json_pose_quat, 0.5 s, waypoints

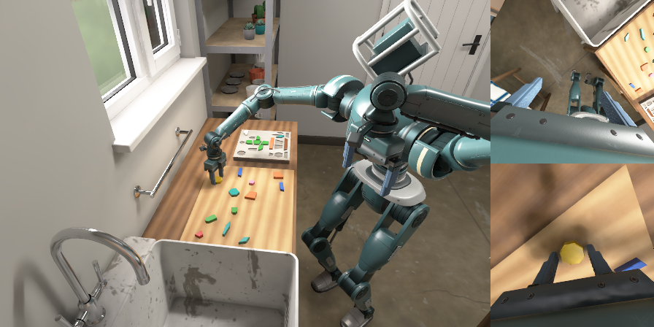R 525 -432 28, -1 0 -100, -84 -55 1, 55. L 381 239 451, 0 0 -100, 0 -100 0, 110. Base. Camera 867 614 887, -35 -74 -58, -90 44 -3
{"right": {"position": [0.525, -0.432, 0.028], "rotation": [0.002, 0.880, -0.475, -0.004], "gripper": 0.055}, "left": {"position": [0.381, 0.239, 0.451], "rotation": [0.000, -1.000, 0.000, 0.000], "gripper": 0.110}, "base": [0.000, 0.000, 0.000]}

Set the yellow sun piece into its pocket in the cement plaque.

{"right": {"gripper": 0.032}}
